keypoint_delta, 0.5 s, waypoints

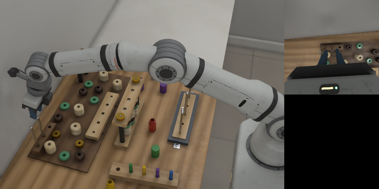R -363 911 794, -28 96 7, 27 1 96, 26. Base. Camera 1082, -1 72 69, 100 1 0

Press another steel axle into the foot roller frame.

R501548499499500502499499502 B500500500
